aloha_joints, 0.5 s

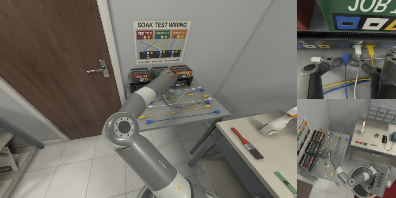R joints -80 58 -91 99 70 67 19, 719 303 48, 59 22 -77, 40 -91 4, 14, tips 0 -21 158, 30 119 162, 0 15 160, -30 123 159. Torso joints 501. Base. Head 17 41. Camera 37 207 559, 71 20 -67, 28 -96 1
[-1.388, 1.018, -1.597, 1.728, 1.221, 1.177, 0.323, 0.09, 0.000, -0.021, 0.158, 0.030, 0.119, 0.162, 0.000, 0.015, 0.160, -0.030, 0.123, 0.159, 0.501, 0.000, 0.000, 0.000, 0.289, 0.721]

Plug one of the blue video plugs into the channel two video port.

[-1.367, 1.032, -1.589, 1.690, 1.216, 1.179, 0.357, 0.00, 0.000, -0.003, 0.146, 0.030, 0.125, 0.156, 0.000, -0.013, 0.140, -0.030, 0.124, 0.158, 0.501, 0.000, 0.000, 0.000, 0.288, 0.721]
